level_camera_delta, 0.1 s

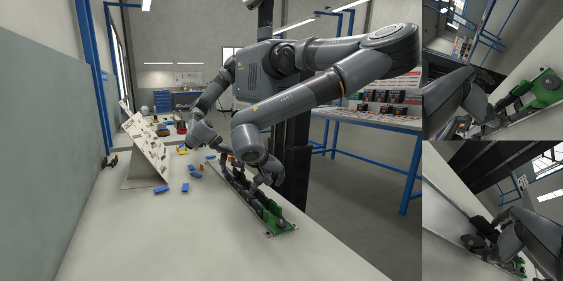R 87 364 785, 12 92 -37, 98 -6 17, 34, tips 16 11 123, 26 78 125, 6 45 64, -14 43 56. L 161 317 591, -11 90 41, -88 10 -46, 54, tips 17 1 123, 28 -94 125, 6 -44 75, -13 -40 66. Base. Camera 410, -1 27 96, 100 3 0

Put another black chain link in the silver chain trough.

R500505500500500500485t504528495i498473493m500500500r500500500 L500500500500500500501t500500500i499500500m500500500r500500500 B500500500
